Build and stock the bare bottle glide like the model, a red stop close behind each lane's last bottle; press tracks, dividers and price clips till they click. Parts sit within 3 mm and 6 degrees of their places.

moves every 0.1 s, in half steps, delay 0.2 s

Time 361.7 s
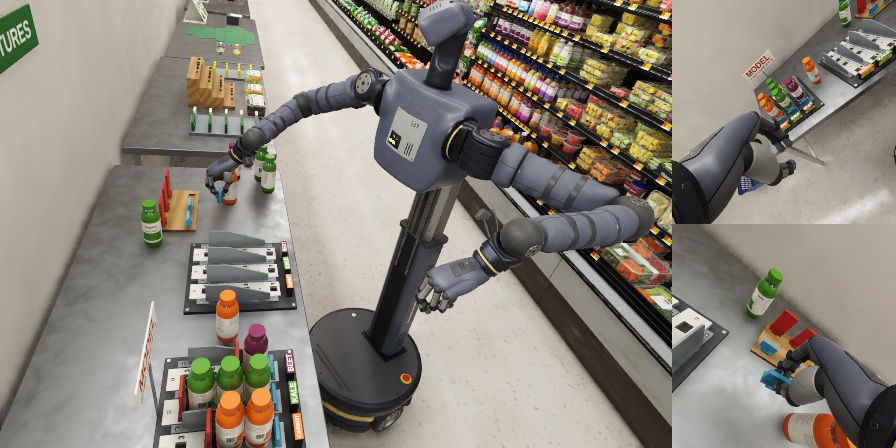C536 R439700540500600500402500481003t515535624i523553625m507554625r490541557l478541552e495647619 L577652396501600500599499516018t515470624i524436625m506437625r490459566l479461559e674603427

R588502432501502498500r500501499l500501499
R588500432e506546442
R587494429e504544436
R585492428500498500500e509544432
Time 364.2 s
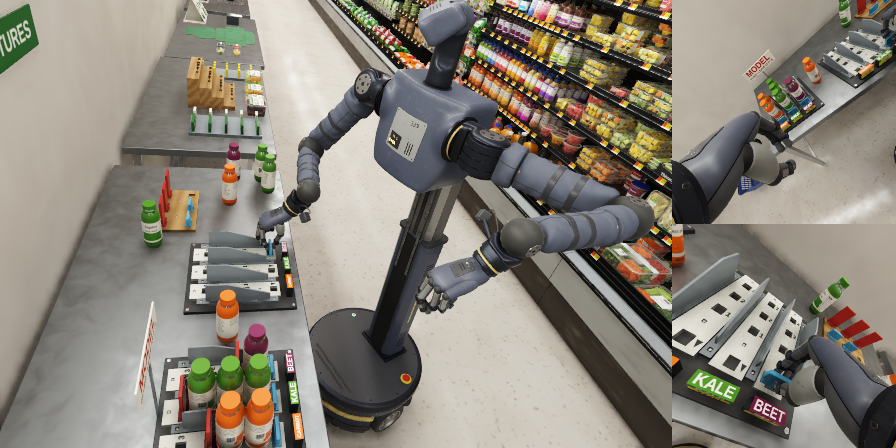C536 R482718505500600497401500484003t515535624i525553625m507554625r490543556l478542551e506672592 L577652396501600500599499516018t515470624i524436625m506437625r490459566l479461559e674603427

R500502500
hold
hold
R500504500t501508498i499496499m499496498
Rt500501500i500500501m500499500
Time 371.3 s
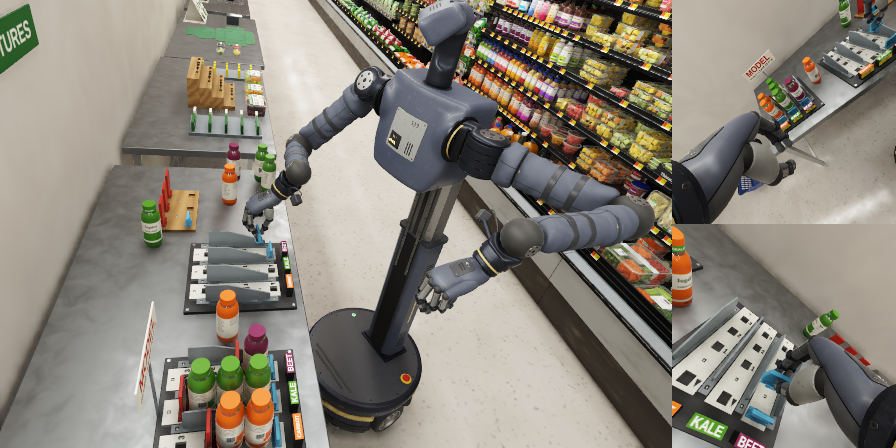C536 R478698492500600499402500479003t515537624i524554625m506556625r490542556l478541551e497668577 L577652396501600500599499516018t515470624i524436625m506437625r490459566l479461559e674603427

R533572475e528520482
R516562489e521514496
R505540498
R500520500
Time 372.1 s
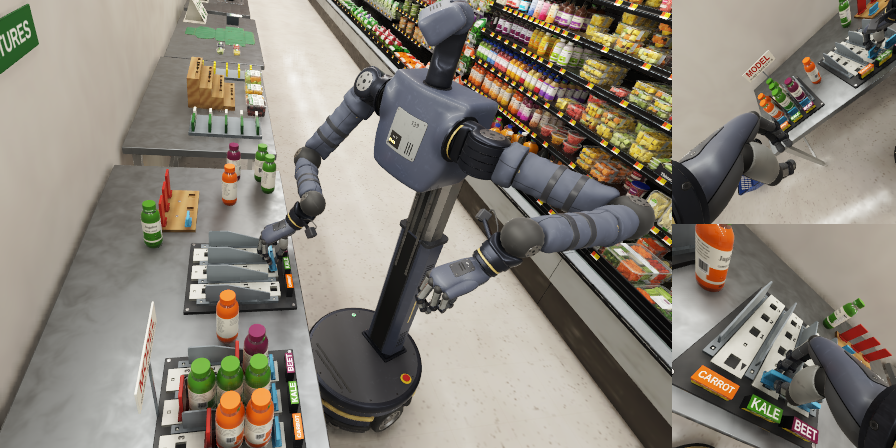C536 R487714486501600500402501479003t515537624i524554625m506556625r490542556l478541551e504672572 L577652396501600500599499516018t515470624i524436625m506437625r490459566l479461559e674603427

R499500502499506502500
R499502502499512502500
R500502500499514502500
R498502499500512500500
R498506499
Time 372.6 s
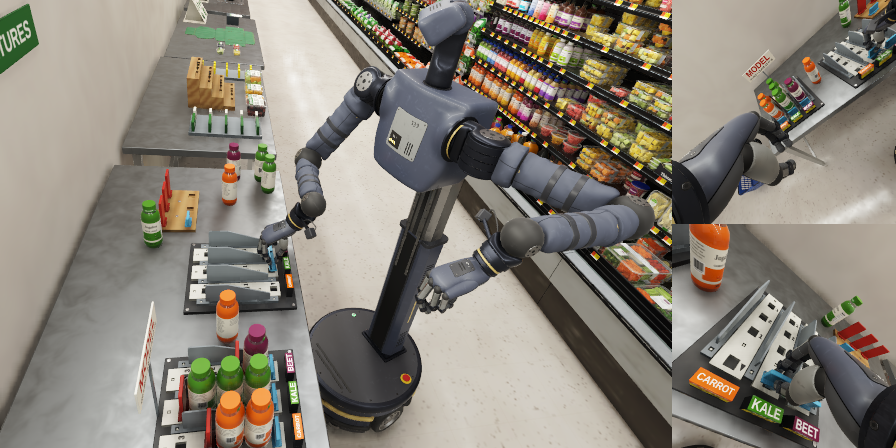C536 R487715486500600499401500485003t515537624i524554625m506556625r490542556l478541551e505673571 L577652396501600500599499516018t515470624i524436625m506437625r490459566l479461559e674603427

R500508500502502501500
R500510500
R500512500
R502516501
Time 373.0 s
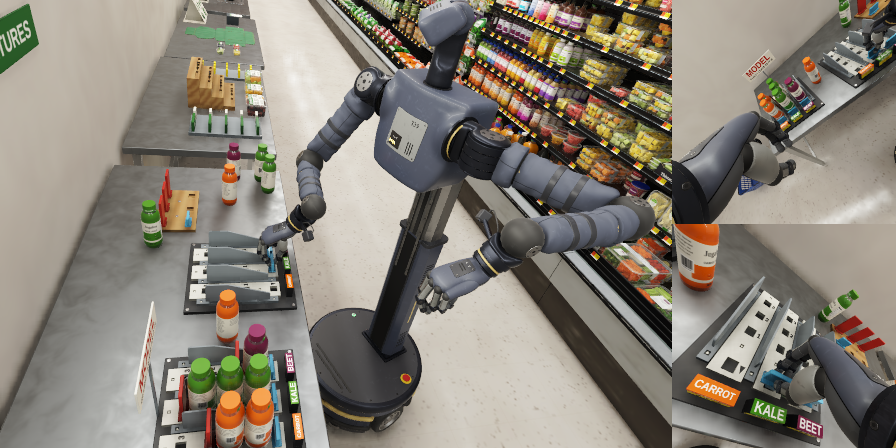C536 R487716486500600500401500489003t515537624i524554625m506556625r490542556l478541551e506674569 L577652396501600500599499516018t515470624i524436625m506437625r490459566l479461559e674603427

R502516501
R502510501
hold
hold
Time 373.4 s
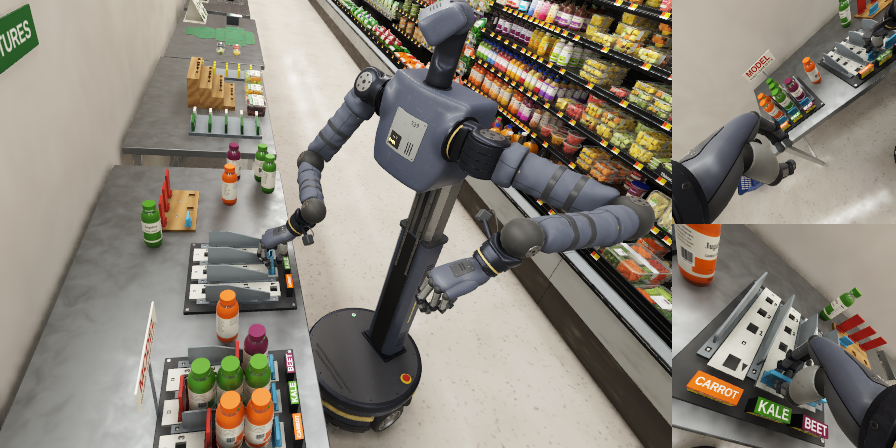C536 R487719486500600500401500489003t515537624i524554625m506556625r490542556l478541551e507674570 L577652396501600500599499516018t515470624i524436625m506437625r490459566l479461559e674603427

hold
R500504500t502508497i499495498m500496498
Rt500501500i500500501m500499500
Rt500499500i500502500m500502500
R500500500t500498500i500503500m500503500
R500476500t500497500i500504499m500504500
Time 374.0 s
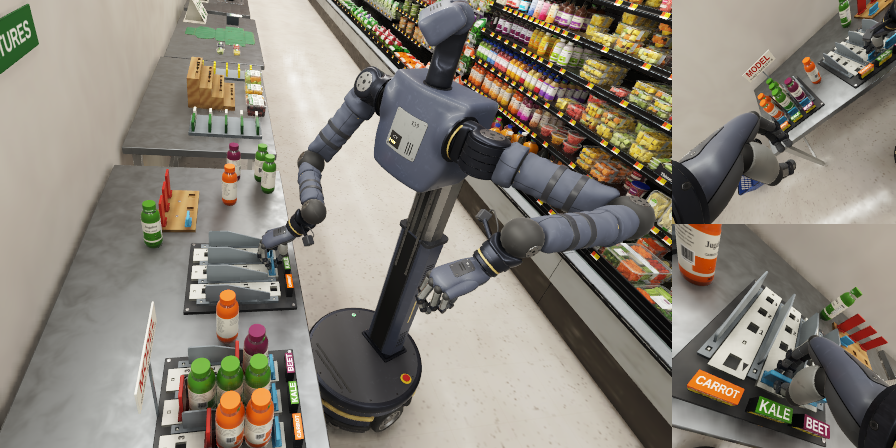C536 R487719486499600500401499489005t515535624i524555626m506556625r490542556l478541551e507674570 L577652396501600500599499516018t515470624i524436625m506437625r490459566l479461559e674603427

R494446504t500492500i500511499m500508500r500499502l500499501e482488501
R471430520498496499500t500490500i500513500m500511500r500497503l501497503e465480519
R447432540500494500500r500498506l501498505e456474539
R427446555500494500500r500499504e457468557
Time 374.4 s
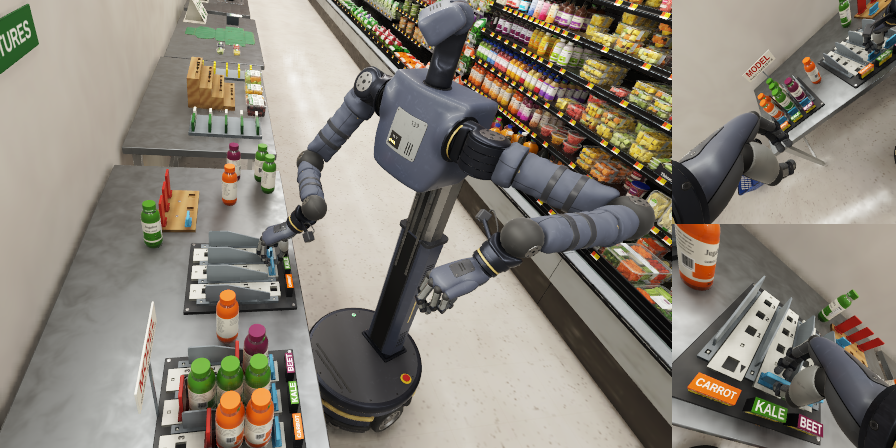C536 R486712486500600500401500489017t515530624i524562625m506563625r490542557l478541551e504672571 L577652396501600501599499516018t515470624i524436625m506437625r490459566l479461559e674603427

R416460561500492500500r500500503e459464567
R412474564r500500502l500501503e464464570
R410482563500496500500r500500502l500500504
R409490560r500500502l500500503
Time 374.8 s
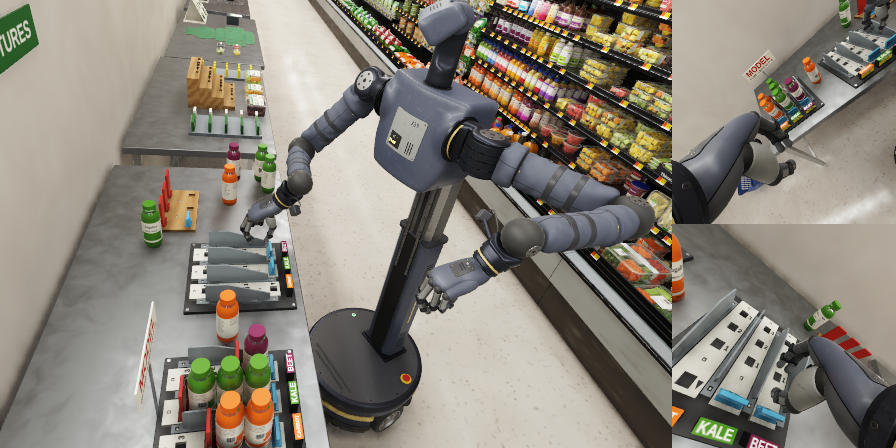C536 R470702498500600500401500483031t515524624i524570626m506570625r490540562l479539556e495665584 L577652396501600500599499516018t515470624i524436625m506437625r490459566l479461559e674603427

R406498559r500500502
R404506558500502500500r500500502
R404512558e485468537
R407516557500502500500r500500501e486470531
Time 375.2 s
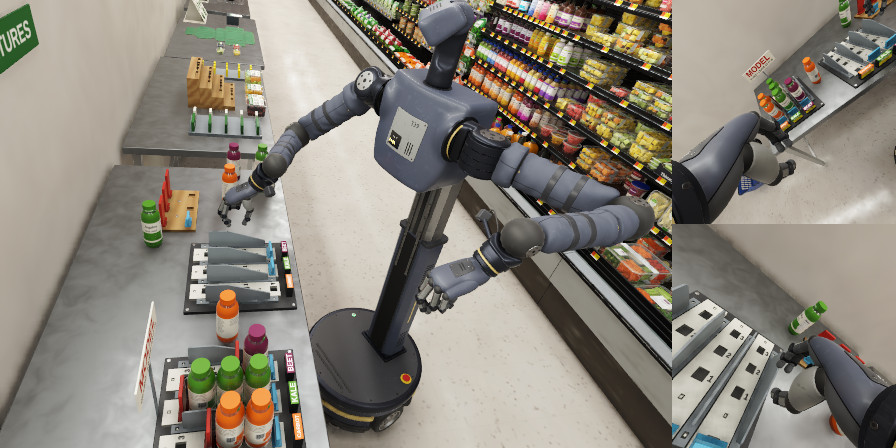C536 R450700511500600500402500482031t515524624i524570626m506570625r490540564l478539559e491658596 L577652396501600501599499516018t515470624i524436625m506437625r490459566l479461559e674603427

R405518556e487474525
R407522555
R408522553500498500500
R414528549500496500500
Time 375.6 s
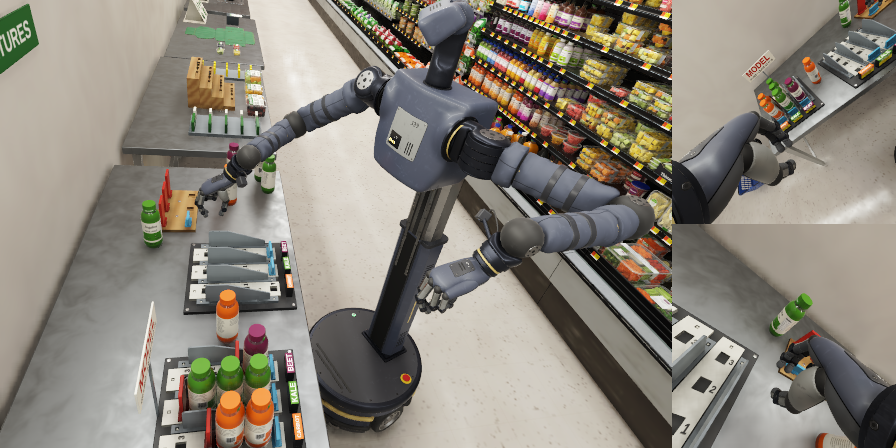C536 R430704523501600500401501483031t515524624i524570626m506570625r490540566l478539559e488653601 L577652396501600500599499516018t515470624i524436625m506437625r490459566l479461559e674603427

R426532543
R449532530499498502500
R473526516
R490518507
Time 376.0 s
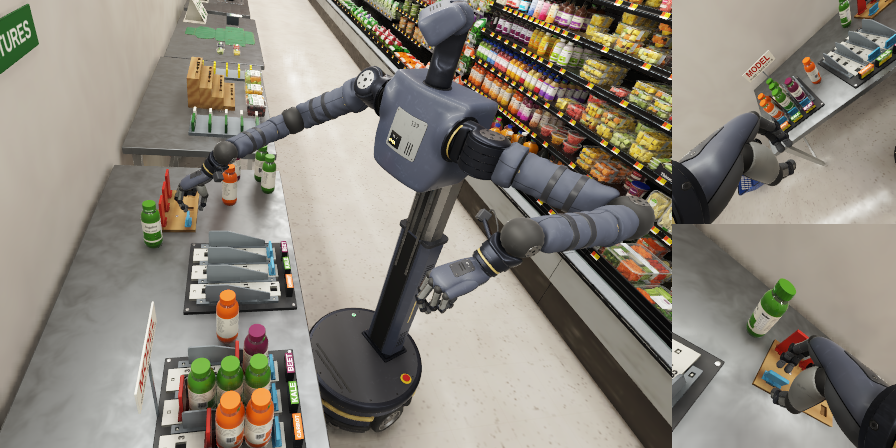C536 R413710533501600500402501482031t515524624i524570626m506570625r490540566l478539559e486651600 L577652396501600500599499516018t515470624i524436625m506437625r490459566l479461559e674603427

hold
R500502500
R500500500500498500500
hold
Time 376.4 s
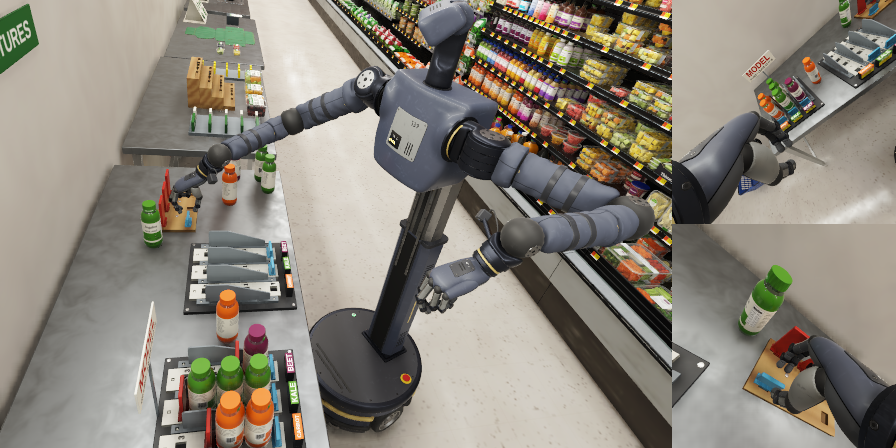C536 R411713534501600500402500481031t515524624i524570626m506570625r490540566l478539559e487651600 L577652396501600500599499516018t515470624i524436625m506437625r490459566l479461559e674603427

hold
R500520500502500501500t500504501i500495500m500497501
R501538498i500494500m500496501
R503540499t500505500i500494500m500495500
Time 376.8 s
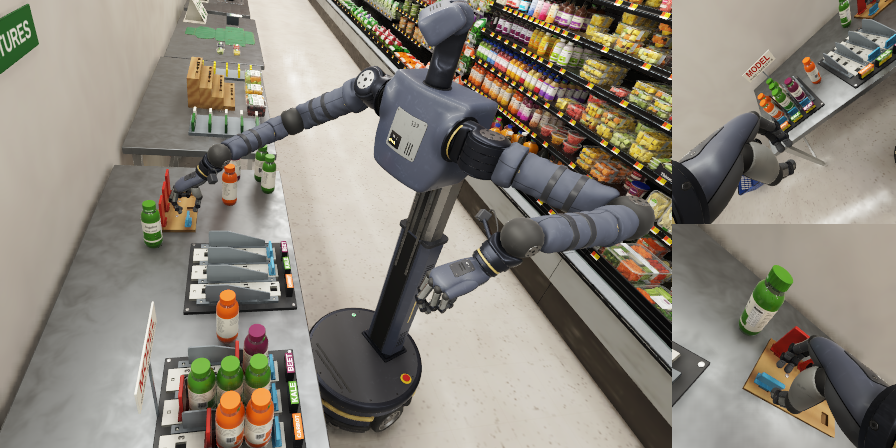C536 R410713534500600500402500480031t515524624i524570626m506570625r490540566l478539559e487652599 L577652396501600500599499516018t515470624i524436625m506437625r490459566l479461559e674603427

R500528500t500506500i500494500m500494500
Rt500506500i500494500m500494500
R500504500t500505500i500494500m500495500
R500500500t500506500i500494500m500494500
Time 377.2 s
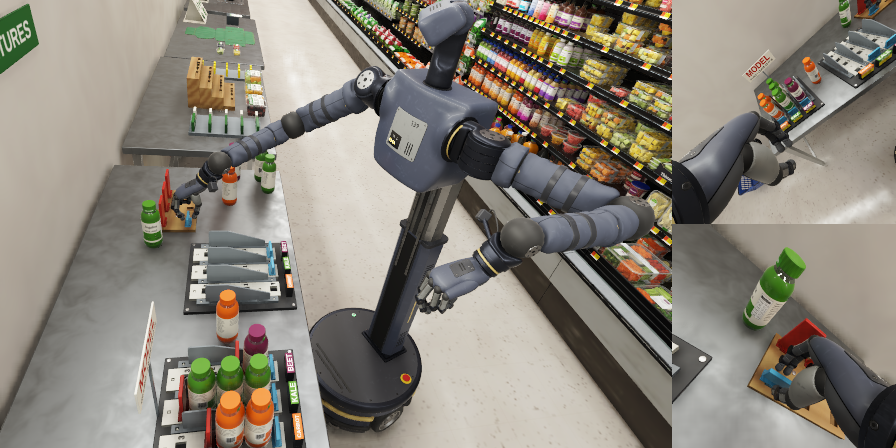C536 R411721534500600500402501480017t515530625i524562626m506563626r490540566l478539559e488654597 L577652396501600500599499516018t515470624i524436625m506437625r490459566l479461559e674603427

Rt500506500i500494500m500494500
Rt500506500i500494500m500494500
Rt500502499i499497499m500498499
Rt501509497i498495498m500496498
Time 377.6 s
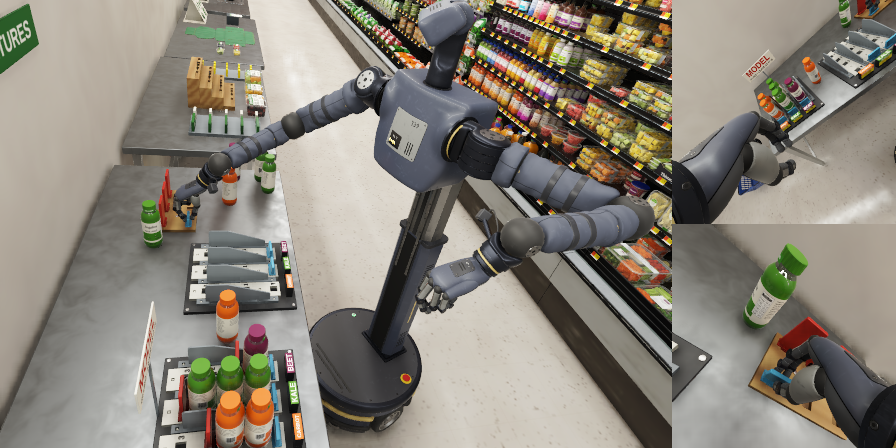C536 R411721534500600500402500480006t515536625i525556626m506557626r490540566l478539559e488654597 L577652396501600500599499516018t515470624i524436625m506437625r490459566l479461559e674603427

Rt502516494i498493496m499494496r500500497l501500497
Rt502520492i498491496m499492496
Rt502519493r500500497
R500494500r500500497l501500498
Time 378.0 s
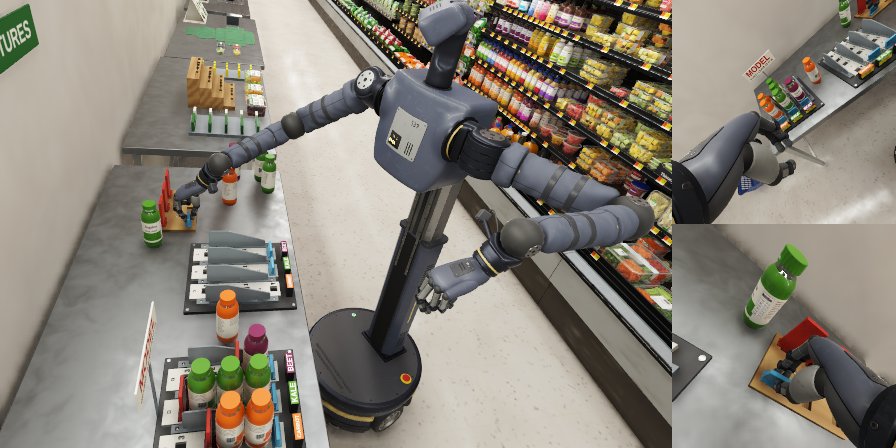C536 R411721534500600500402500480003t515537625i524554626m506556625r490540564l479539558e488654597 L577652396501600500599499516018t515470624i524436625m506437625r490459566l479461559e674603427

R503474497r500500497l500500498
R510450492l500500498
R531432475r500500497l500500498e493482516
R551426455e493486510
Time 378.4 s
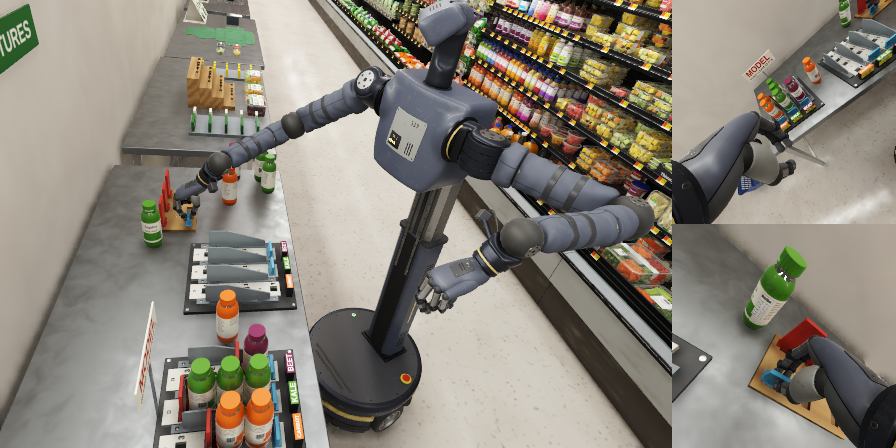C536 R411717533500600500402500480003t514537624i524555625m506556625r491540561l479539555e487653599 L577652396501600500599499516018t515470624i524436625m506437625r490459566l479461559e674603427

R560428444500498500500r500501498l500501498e494494499
R565436439500498500500e494500489
R569446434
R571458429500498500500r499501499l500501499
